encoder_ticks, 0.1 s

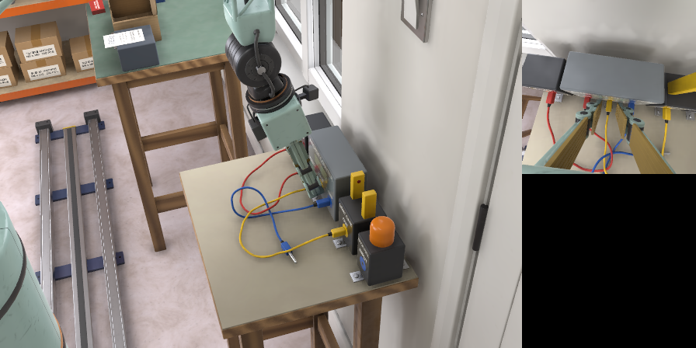R joints 63 59 121 24 -18 2, 312 -657 856, 1 -30 -96, -100 -1 -1, 36. Torso joints 327. Camera -681 -359 1758, 75 -15 -65, -25 -97 -7
2770,2720,3427,2325,1849,2065,36,327

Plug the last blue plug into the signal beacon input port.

2768,2720,3428,2328,1848,2064,36,327
